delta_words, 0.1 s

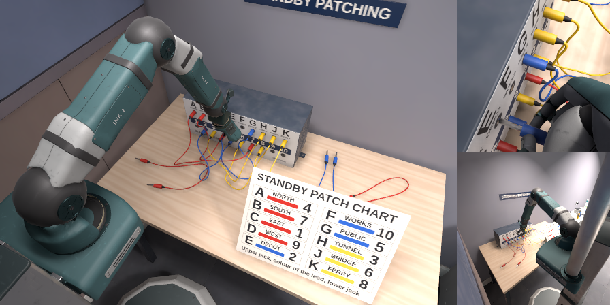R -46 831 816, -29 72 64, 65 63 -42, 3, tips 19 33 107, 18 56 110, 7 45 62. Base. Camera 963, -3 76 65, 100 5 0

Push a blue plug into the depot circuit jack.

R right 2 away 5 tipaway 0 close 3t500509494i503484490m500500500 B500500500
